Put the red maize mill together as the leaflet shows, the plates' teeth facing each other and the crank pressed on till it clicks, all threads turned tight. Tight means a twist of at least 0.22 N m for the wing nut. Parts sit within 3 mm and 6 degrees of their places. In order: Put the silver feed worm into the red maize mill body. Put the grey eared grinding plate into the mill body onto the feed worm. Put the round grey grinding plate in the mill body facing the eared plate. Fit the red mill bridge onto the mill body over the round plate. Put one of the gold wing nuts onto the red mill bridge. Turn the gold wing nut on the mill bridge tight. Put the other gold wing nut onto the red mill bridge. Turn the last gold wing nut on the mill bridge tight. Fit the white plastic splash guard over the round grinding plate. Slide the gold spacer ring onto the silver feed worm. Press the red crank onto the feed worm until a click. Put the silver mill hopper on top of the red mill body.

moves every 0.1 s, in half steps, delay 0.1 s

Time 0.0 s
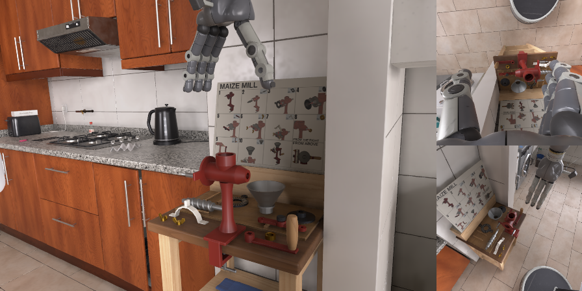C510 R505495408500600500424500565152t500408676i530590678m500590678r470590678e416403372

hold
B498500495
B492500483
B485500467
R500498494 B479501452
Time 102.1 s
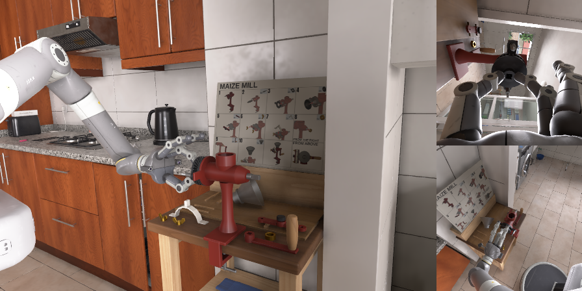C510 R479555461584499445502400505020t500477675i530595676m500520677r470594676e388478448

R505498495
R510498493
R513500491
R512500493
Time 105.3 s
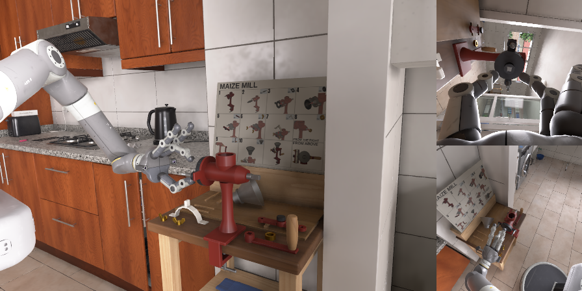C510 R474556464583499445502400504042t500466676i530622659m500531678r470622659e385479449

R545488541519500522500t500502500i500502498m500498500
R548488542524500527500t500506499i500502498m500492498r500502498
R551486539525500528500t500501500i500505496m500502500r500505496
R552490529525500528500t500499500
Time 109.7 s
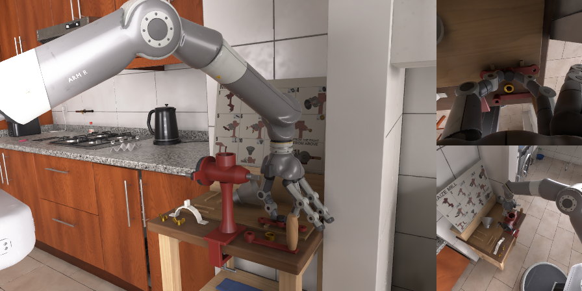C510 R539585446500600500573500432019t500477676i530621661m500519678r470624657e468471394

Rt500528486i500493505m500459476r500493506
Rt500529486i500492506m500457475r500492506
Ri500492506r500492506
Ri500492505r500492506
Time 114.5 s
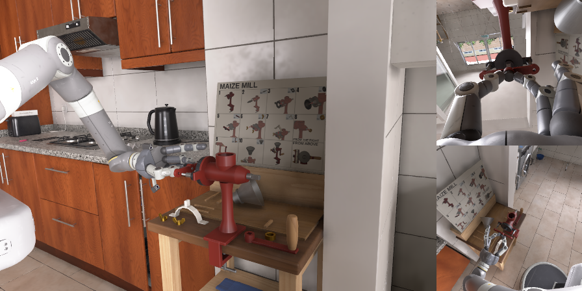C510 R472555466584500446554482583016t500479675i530594677m500518677r470594676e391477448

hold
hold
hold
R502500499499498498500
R503500497497498495500
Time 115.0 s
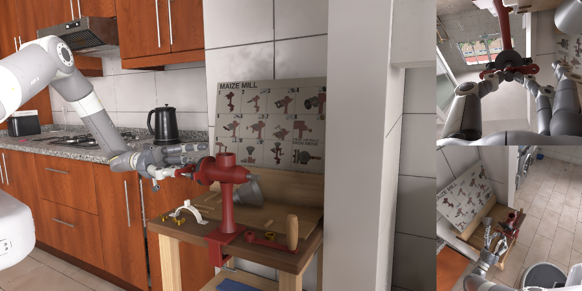C510 R472555466584500445554482582016t500479675i530594677m500518677r470594676e392477448

R504502495497498495500
R506502493499496496500
R508500492499498498500e511498499
R508498494e511498499
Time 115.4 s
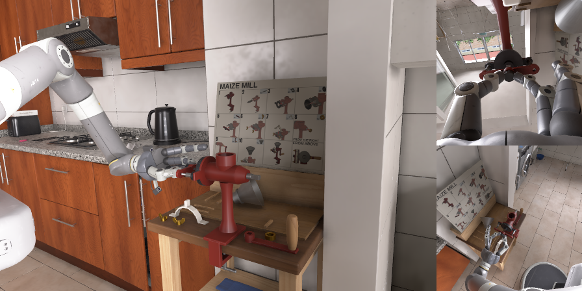C510 R473555465585496447551482584016t500479675i530594677m500518677r470594676e391478448

R507500496
R505500497
hold
hold
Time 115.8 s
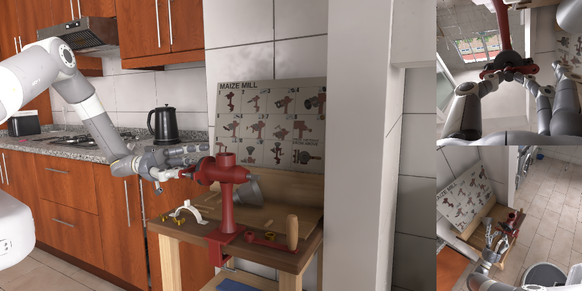C510 R474555464585496447551482584016t500479675i530594677m500518677r470594676e393478448

hold
hold
R503500497
R505500495
R508498494
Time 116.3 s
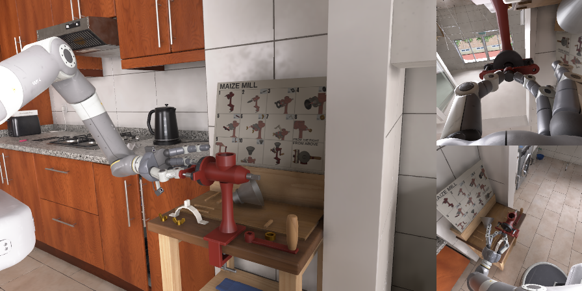C510 R475555464585496447551482584016t500479675i530594677m500518677r470594676e393478448

R508498494
R508498494
R507500496
R505500497
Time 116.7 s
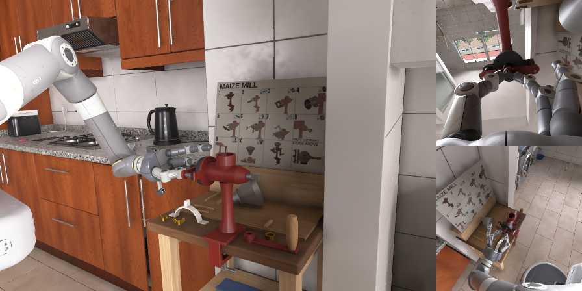C510 R476555463585496447551482584016t500479675i530594677m500518677r470594676e394477448

R503500497
hold
hold
R502498499
R500500500t500521491m500466483
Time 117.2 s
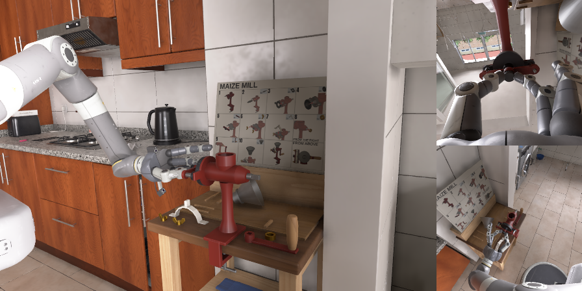C510 R477555463585496447551482584016t500479675i530594677m500519677r470594676e394477448

Rt500507498m500487496
Rt500499500m500501500
Rt500498500m500502500
Rt500497500m500503500
Rt500496500m500503500
Rt500494500i500515492m500506500r500514493
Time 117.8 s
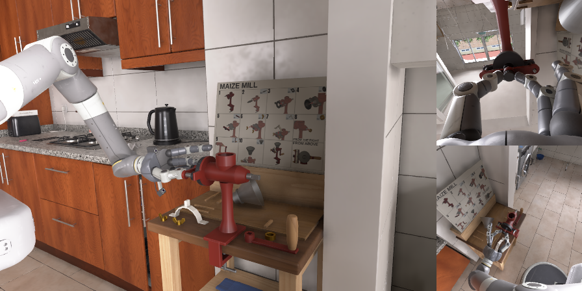C510 R477555463585496447551482584022t500476675i530594677m500521678r470594676e394477448

Rt500493501i500517491m500505500r500517491
Rt500493501i500517490r500517490
Rt500494501i500516489r500516489
Rt500493501i500514489m500502500r500514490
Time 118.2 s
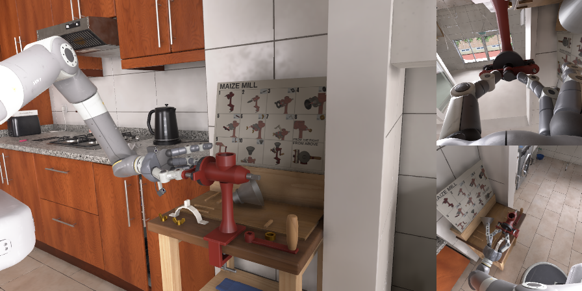C510 R477555463585496447551482584033t500470675i530611668m500527678r470611667e394477448

R498500501i500511491r500511492
R493500504t500494501m500502500r500506495
R485498510t500499500i500503497
R477498514t500503500
